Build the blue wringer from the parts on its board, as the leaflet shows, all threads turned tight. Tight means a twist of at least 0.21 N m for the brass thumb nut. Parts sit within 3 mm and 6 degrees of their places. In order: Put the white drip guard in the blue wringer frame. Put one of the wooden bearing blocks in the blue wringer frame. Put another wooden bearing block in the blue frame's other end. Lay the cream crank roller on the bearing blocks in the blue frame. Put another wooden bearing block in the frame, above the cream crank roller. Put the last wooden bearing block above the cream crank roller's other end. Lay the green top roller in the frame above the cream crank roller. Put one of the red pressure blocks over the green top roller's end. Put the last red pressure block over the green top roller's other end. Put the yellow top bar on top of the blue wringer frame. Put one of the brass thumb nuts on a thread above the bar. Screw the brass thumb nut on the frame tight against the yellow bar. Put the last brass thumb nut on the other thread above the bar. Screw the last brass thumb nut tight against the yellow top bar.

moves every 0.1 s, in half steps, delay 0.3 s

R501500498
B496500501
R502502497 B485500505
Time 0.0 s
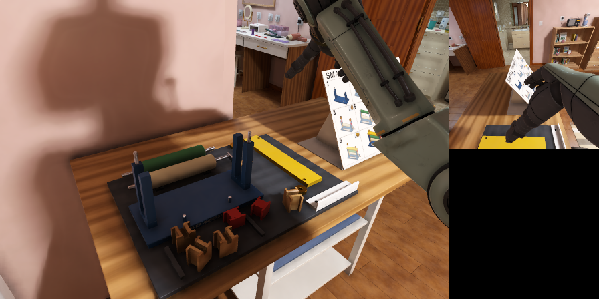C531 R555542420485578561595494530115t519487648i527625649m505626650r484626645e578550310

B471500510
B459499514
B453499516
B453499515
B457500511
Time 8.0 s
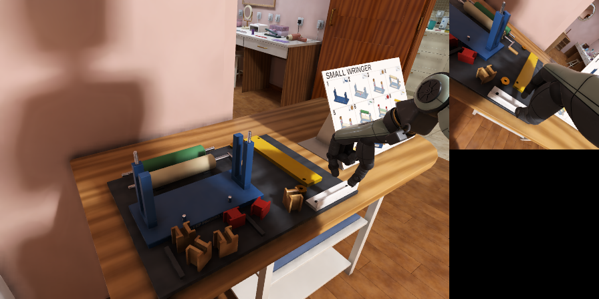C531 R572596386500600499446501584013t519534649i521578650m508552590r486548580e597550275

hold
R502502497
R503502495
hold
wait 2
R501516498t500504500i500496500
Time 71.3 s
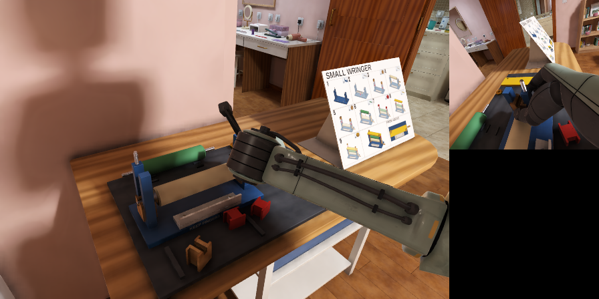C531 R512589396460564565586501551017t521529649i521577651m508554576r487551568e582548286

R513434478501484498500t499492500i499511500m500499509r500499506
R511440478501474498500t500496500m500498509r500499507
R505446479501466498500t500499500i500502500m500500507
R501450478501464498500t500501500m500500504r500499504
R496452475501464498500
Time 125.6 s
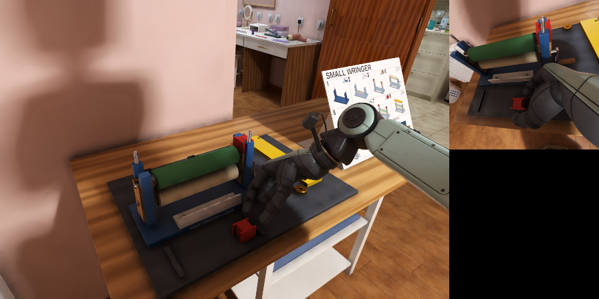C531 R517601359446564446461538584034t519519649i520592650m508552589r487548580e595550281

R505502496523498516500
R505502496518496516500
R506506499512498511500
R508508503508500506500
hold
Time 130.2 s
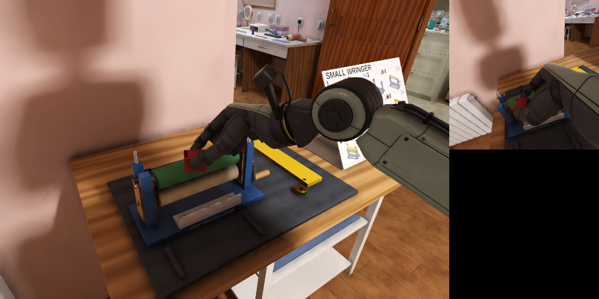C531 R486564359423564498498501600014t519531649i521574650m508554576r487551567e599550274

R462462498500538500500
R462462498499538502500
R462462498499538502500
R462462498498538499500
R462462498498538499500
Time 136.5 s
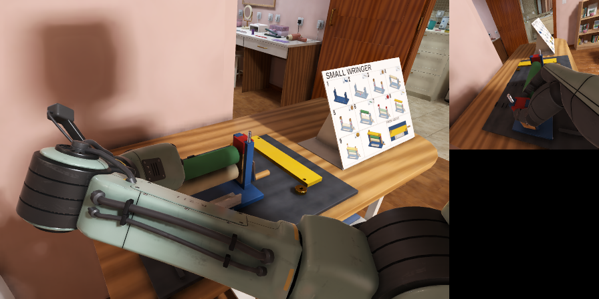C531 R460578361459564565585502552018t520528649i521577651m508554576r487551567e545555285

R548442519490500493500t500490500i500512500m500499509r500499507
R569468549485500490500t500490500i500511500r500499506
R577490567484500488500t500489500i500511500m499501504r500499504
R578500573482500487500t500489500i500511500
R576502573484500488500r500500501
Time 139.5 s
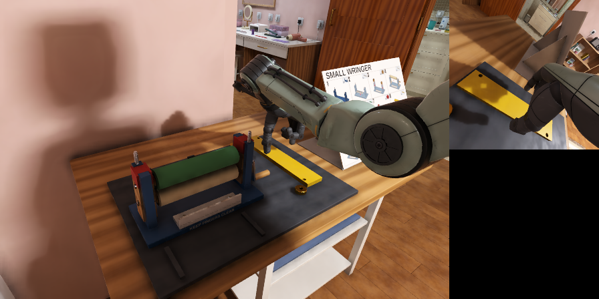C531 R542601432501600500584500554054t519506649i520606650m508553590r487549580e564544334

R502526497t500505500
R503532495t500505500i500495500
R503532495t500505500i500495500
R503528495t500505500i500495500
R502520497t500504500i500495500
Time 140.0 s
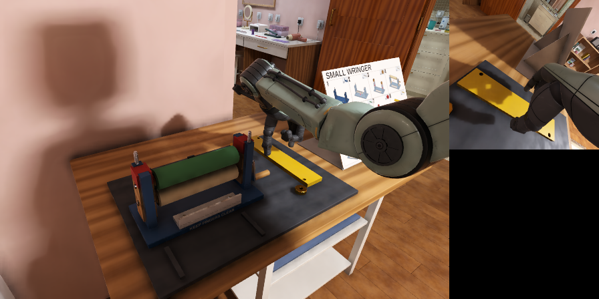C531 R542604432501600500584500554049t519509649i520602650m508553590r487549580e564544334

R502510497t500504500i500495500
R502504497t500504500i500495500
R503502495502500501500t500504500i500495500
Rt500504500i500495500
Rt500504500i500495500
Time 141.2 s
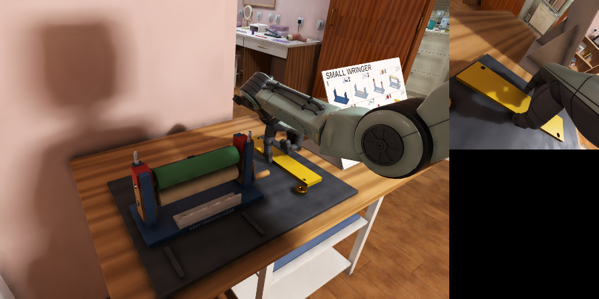C531 R542611432500600501584500554034t519519649i520592650m508553589r487549579e564544334

R505500496500500500500t503529494r500500497
Rm500500496r500500497
Rm500500496r500501497
R502498497
R502486497m500500497r500501497
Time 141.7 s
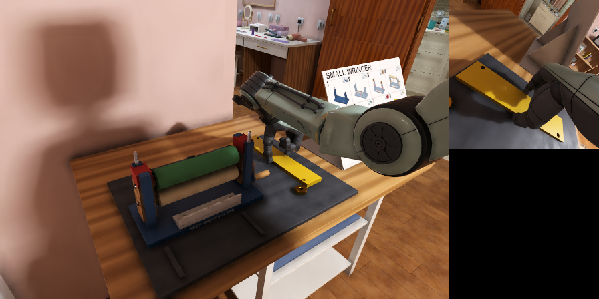C531 R542611432500600500584500554033t519519649i520590650m508553583r487549574e563544334

R501468496500496500500m500501497r500501497
R499448494500486500500
R494436491500478500500
R488426486500470500500r499501499
R481422482500466500500
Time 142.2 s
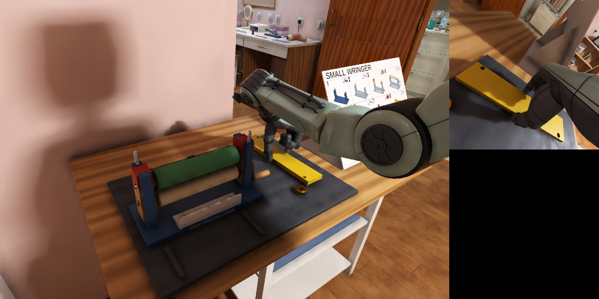C531 R542607432500600500583500556033t520520649i520590650m508553577r487550569e564546332

R476422475500464500500
R474424471500464500500
R472426470500464500500
R470428469499464502500
R465432466499466502500
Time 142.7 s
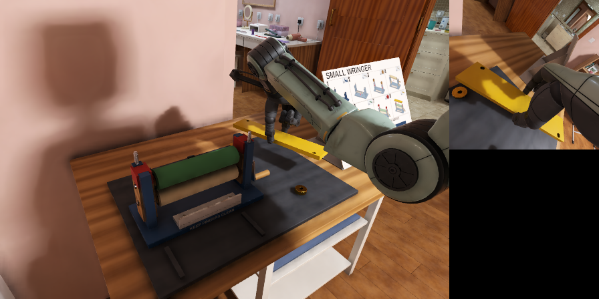C531 R537587427501600500562500578033t520520649i520590650m508554576r486551567e567551325

R459438461500466500500
R452448454500464500500
R448458449499464502500
R445470446499464502500
R443480445500466500500
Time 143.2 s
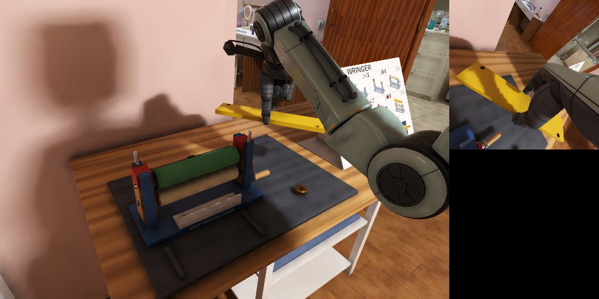C531 R527568418500600500532500595033t520520649i520590650m508554576r486551567e565552322

R440490443500466500500
R438494442499464502500
R438496442499464502500
R440494443499464502500
R440492443499464502500
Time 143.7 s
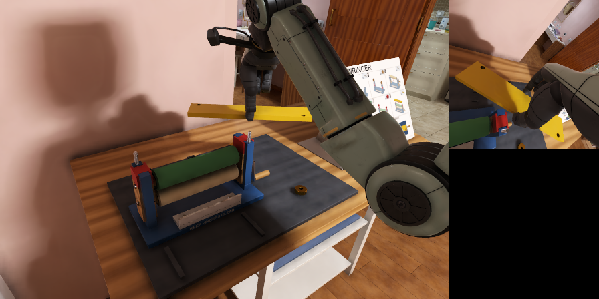C531 R511562404501600500499500600033t520520649i520590650m508554576r486551567e562555315

R440490443500466500500
R443488445500466500500
R448488449499468502500
R457500457499472502500
R469514468499478502500
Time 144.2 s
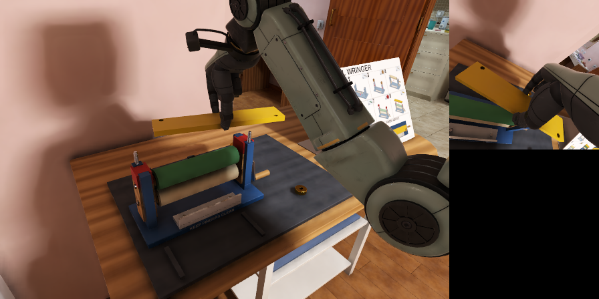C531 R495561390501600500468500595033t520520649i520590650m508554576r486551567e560555311

R484524481499486502500
R497528490500492500500
R501520496
R502506497499500502500
hold
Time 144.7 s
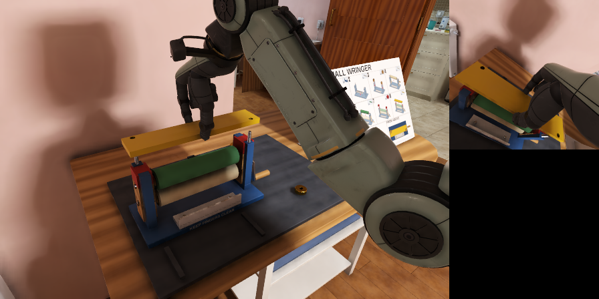C531 R484564380500600500446500584033t520520649i520590650m508554576r486551567e559557308

hold
R503498500
R504498501
R506500499500502503500
R504504498
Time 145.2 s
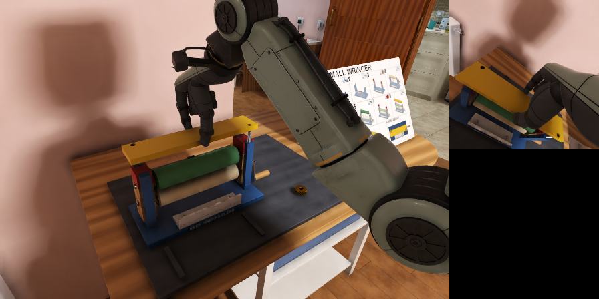C531 R484566380500600500446500584033t520520649i520590650m508554576r486551567e560557308

R504508498
R502510497
R502512497
R501510498
R501508498
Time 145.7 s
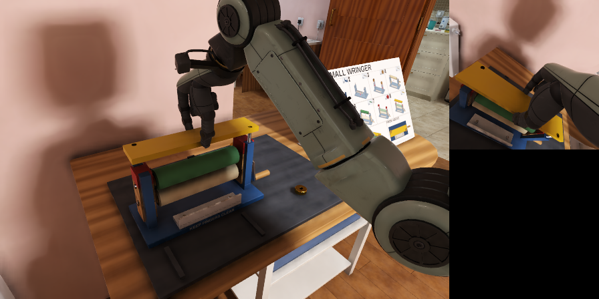C531 R485567380499600500447500585033t520520649i520590650m508554576r486551567e561558307

R502508497
R502508497
hold
hold
hold
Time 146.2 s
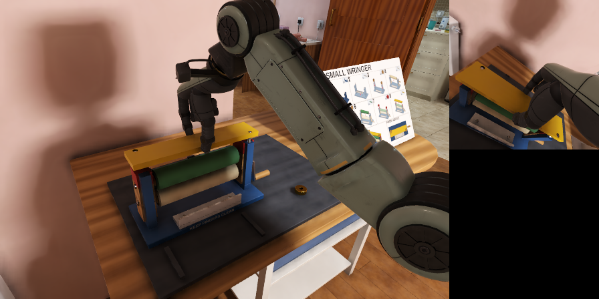C531 R485570380499600500447500585033t520520649i520590650m508554576r486551567e562558306

R502504497
R502512497
R501514498
R501510498
R502506497
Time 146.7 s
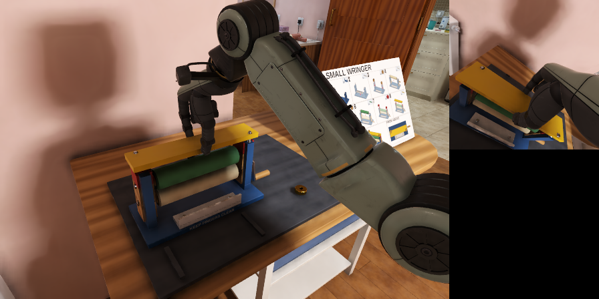C531 R485571380499600500447500585033t520520649i520590650m508554576r486551567e562559306

R502504497
hold
hold
R501502498499500502500t501515498i501486498
R501502498498500503500t500499500i500499500
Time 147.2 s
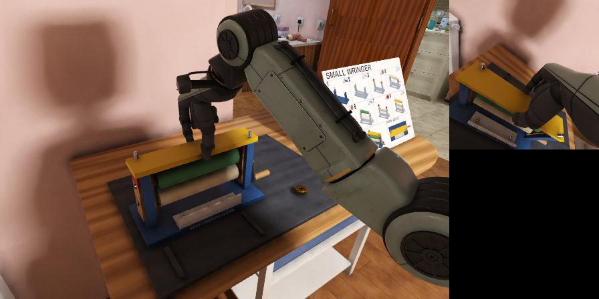C531 R485574380499600500447500585033t520520649i520590650m508554576r486551567e563559305

R502502497498500503500i500501500
R504502498498500503500
R503502500498500503500t501500500i500501500
R503502500499500504500t500499500
R501502498499500504500t500496500i500504500m500500501r500500501
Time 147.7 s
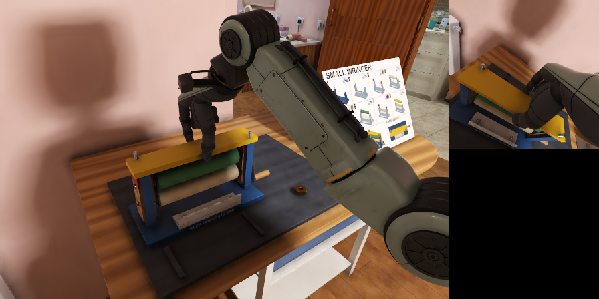C531 R485574380497600498447500585036t519518649i520592650m508554576r486551567e564559305

R502496497498500503500t500494500i500508500m500499506r500498506
R502478497t500496500i500506500m500500507r501497508
R503456500m500500507r501497508
R504442508500506500500m500500507r501499506
R509442521501512498500t500501500m500499506r500500504
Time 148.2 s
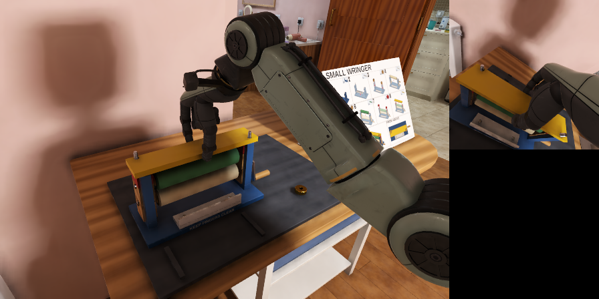C531 R485573380494600496447500585043t520513649i520598650m508553579r486550571e565559306

R520474551500514497500
R529508580500516497500m500500502r500500502
R535524593501516498500m500500501
R536524594501516498500
R537526593502516497500
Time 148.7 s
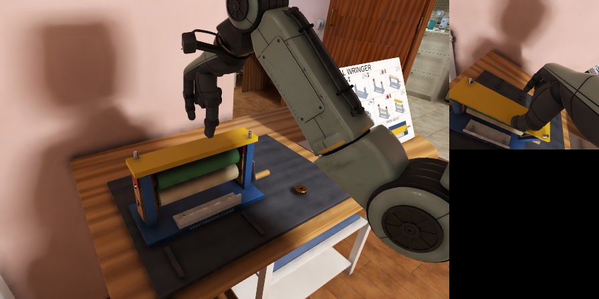C531 R488562389494600497454500589044t520513649i520599650m508552589r487548579e560555314

R537526593504516498500
R537526593503516500500
R536526594501516498500
R536526594502516497500
R536530591504516498500
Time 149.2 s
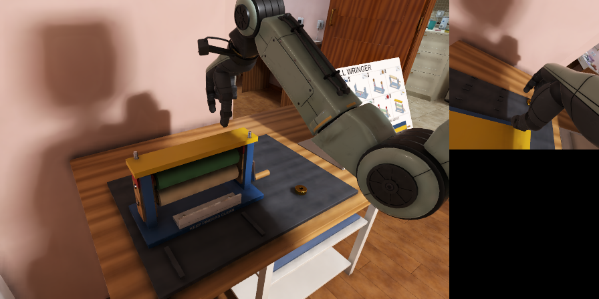C531 R496568413496600497467501594043t520513649i520599650m508552589r487548580e561550323

R535538586504516498500
R533548578504516498500
R523564553504516498500
R515578528504514498500
R507576507503512500500
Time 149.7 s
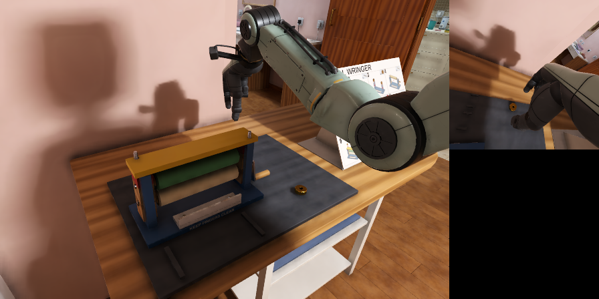C531 R506578441499600498483502598043t520513649i520599650m508552589r487548580e561539338

R502566497503510500500
R500554493503508500500
R503540492503504500500
R505520493
hold
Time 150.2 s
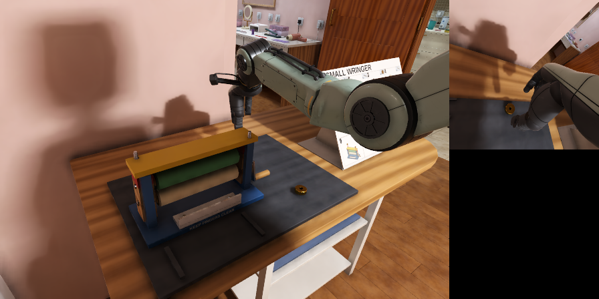C531 R509597447500600499494501600043t520513649i520599650m508552589r487548580e560537340

hold
R501512496t500502500i500498500
R501526496t500505500i500495500
R503532495
R503530495t500505500i500495500
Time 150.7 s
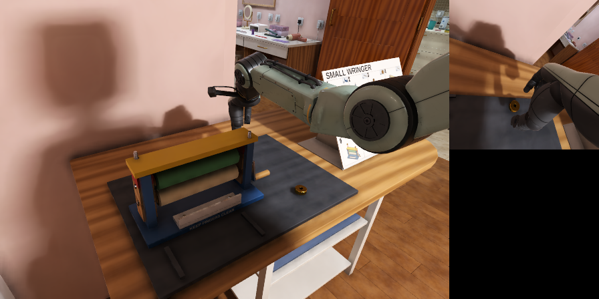C531 R509601447500600500495500600043t520513649i520599650m508552589r487548580e560538339

R505524493t500504500i500495500
R506516492t500504500i500495500
R506508492t500504500i500495500
R505502493500500503500t500504500i500495500
Rt500504500i500495500
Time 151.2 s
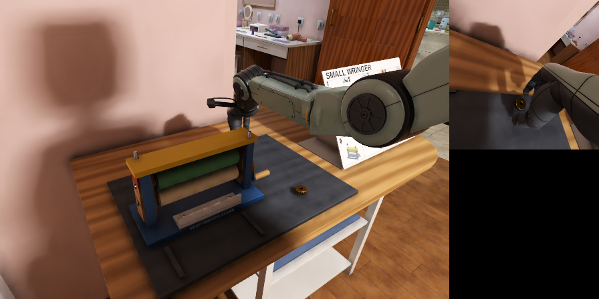C531 R509609447500600499495501600034t520519649i520593650m508552589r487548580e559536341

R506498492501500498500t500504500i500495500
R505496493501500498500t500504500i500495500
Rt500504500i500495500
Rt500504500i500494500
Rt500504500i501494500
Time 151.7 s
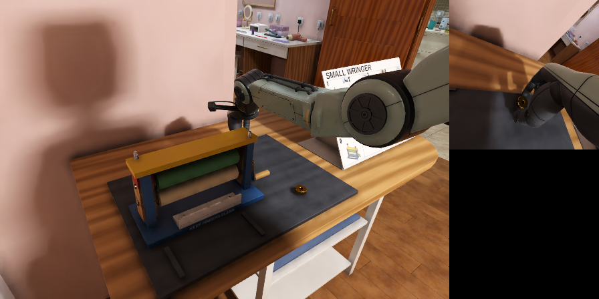C531 R509611447500600500495500600025t520525649i520586650m508552589r487548580e559536341

Rt500505500i501494500
R506498492t500505500i501494500
Rt499505500i500494500
R506498492t500501499i500497499
Rt500505499i500492498m500500499r500500499
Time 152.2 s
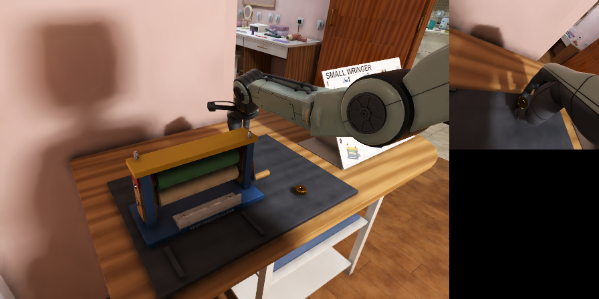C531 R508611447500600500495500600015t520531649i521579651m508552589r487548580e559536341

Rt501510497i501488496m500500496r500500496
Rt501513497i502486496
Rm500500496r500500496
R505494493t501513497i502486496m500500496r500500497
R505482493m500500496r500500497
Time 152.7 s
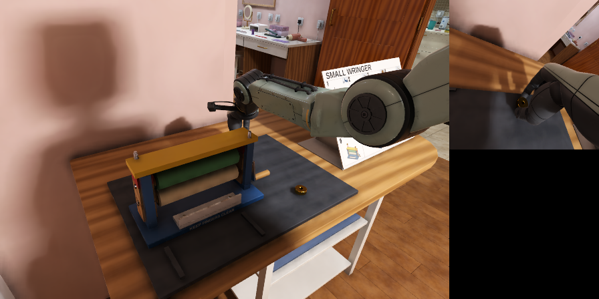C531 R509611447500600500495500600012t520533648i521577650m508553586r487548577e559536341

R503464492t501511498i502488497m500500496r500500497
R494448484500494500500t501507498i501493498m500500496r500501497
R485442472500488500500t501507499r500501497
R472444456500484500500t501509498i501492498m500500497r500501497
R461446438500480500500t501510498i501490498m500501497
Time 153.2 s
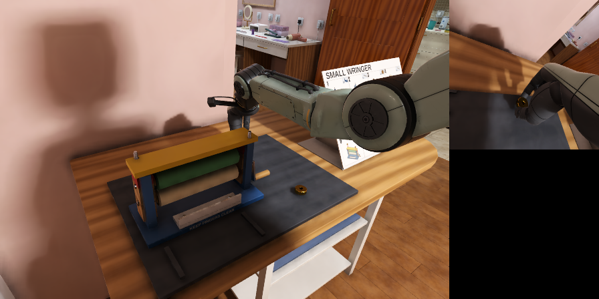C531 R508604446500600500493500600012t519533649i521576650m508553580r487548572e560538339

R453450425498478499500t501512497i501489497r500501498
R449454420498478499500t502513497i502487497m500501498
R446456417500478500500i502487496r499502499
R444458416500478500500t501513497r499502499
R446458417498478499500
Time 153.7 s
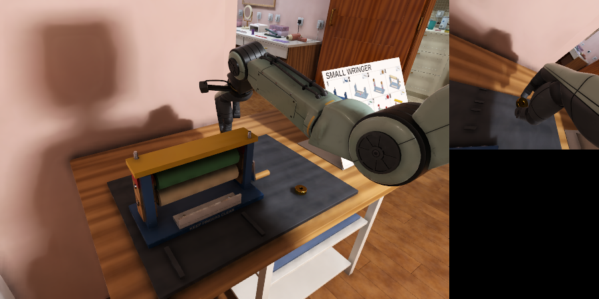C531 R498591432500600500477500597013t519533649i521576650m508554577r487550569e560545331

R446458417498478499500
R446458417497478500500
R445458415497478500500
R445458415498478499500
R446458417500478500500
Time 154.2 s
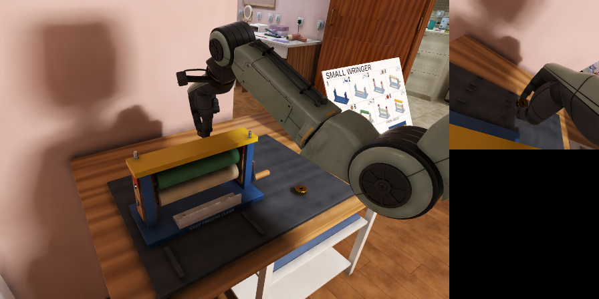C531 R482578408500600500456500590013t519533649i521576650m508554576r486552568e556550319

R446456417499478502500
R447458416497478500500
R447460419498478499500
R448462421500480500500
R453472428499482502500
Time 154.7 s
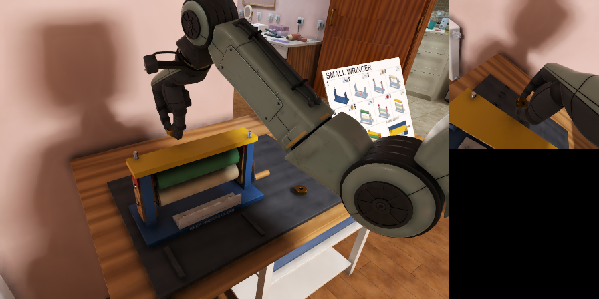C531 R467567385500600500439500579013t519533649i521576650m508554576r486552568e550550313

R462488439497484500500
R476508458498488499500
R489526480500494500500
R499526492
R502512497t501510498i501492498
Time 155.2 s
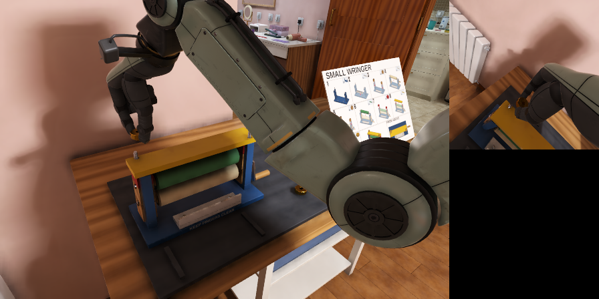C531 R456561368501600500427500568013t519533649i521576650m508554576r486552568e545548308

Rt501508498i501493498
R501500498t501506499i501495499m500500501r500499501
Rm500500502
Rr501499502
R501502496
R501504496
